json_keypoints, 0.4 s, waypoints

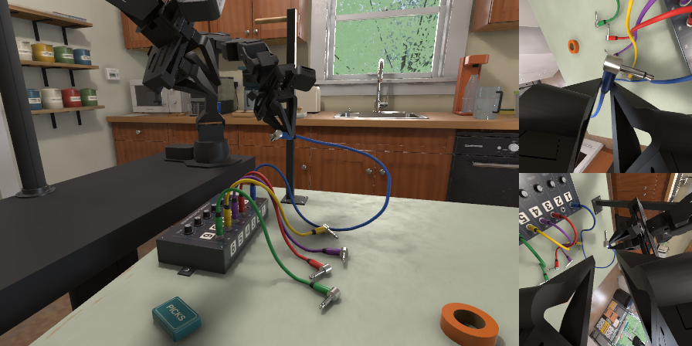R 384 -43 299, 30 72 -62, -10 67 73, 26. L 475 81 211, 51 -35 -79, -56 56 -61, 12. Camera 646 -494 295, -37 89 -27, 93 38 -2
{"right": {"points": [347.9, -129.8, 374.1, 385.9, -58.1, 282.8, 381.2, -27.5, 316.2]}, "left": {"points": [414.1, 123.1, 305.5, 465.9, 89.9, 201.2, 483.8, 72.2, 220.6]}}

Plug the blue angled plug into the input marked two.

{"right": {"points": [348.8, -129.8, 374.5, 386.1, -58.2, 282.9, 381.0, -27.5, 316.1]}, "left": {"points": [379.5, 102.2, 334.0, 431.9, 40.5, 244.8, 439.5, 27.7, 260.8]}}
